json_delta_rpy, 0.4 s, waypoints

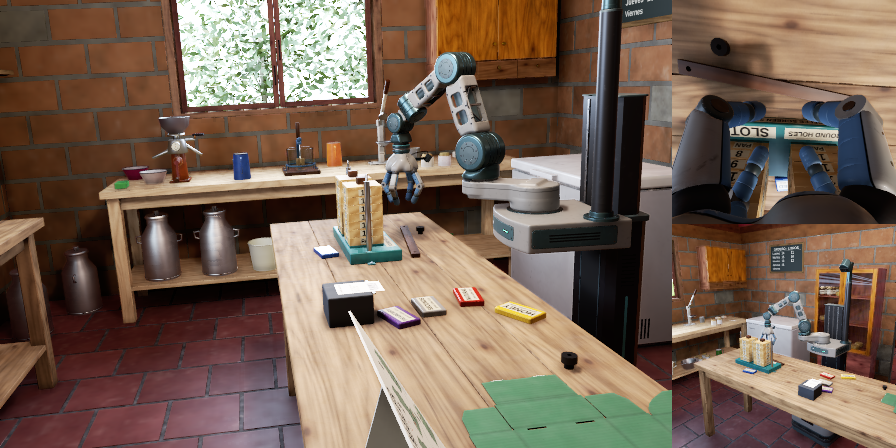R 391 -361 165, 0 1 -100, 60 80 1, 65, tips 0 -42 158, 42 0 157, 0 42 157, -42 0 158. Base. Camera 713 1716 567, -4 -97 -22, -100 5 -5

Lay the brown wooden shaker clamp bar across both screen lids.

{"arm": {"position": {"x": -21.0, "y": -18.9, "z": -85.0}, "rotation": {"roll": -0.4, "pitch": -0.2, "yaw": -10.5}, "thumb": {"thumb_x": 0.0, "thumb_y": -0.6, "thumb_z": -0.4}, "index": {"index_x": 1.0, "index_y": 0.0, "index_z": 0.2}, "middle": {"middle_x": 0.0, "middle_y": -0.6, "middle_z": 0.4}, "ring": {"ring_x": -0.8, "ring_y": 0.0, "ring_z": 0.0}}}
